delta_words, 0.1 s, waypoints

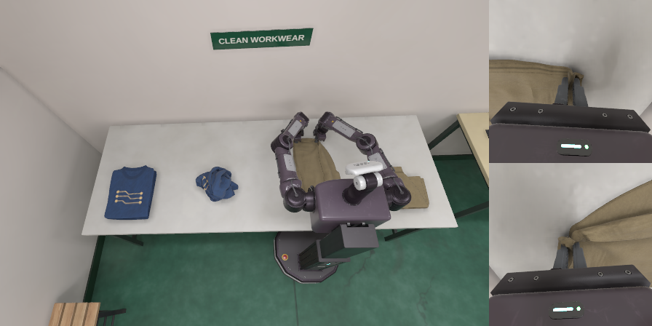R 427 1529 909, -9 100 0, 1 0 -100, 8. L 292 1530 908, 12 99 0, -1 0 100, 8. Base. Camera 1554, -4 90 44, 100 4 0

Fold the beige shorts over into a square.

R right 1 down 1 away 1 tipaway 0 close 1 L down 2 tipaway 0 close 4 B500500500
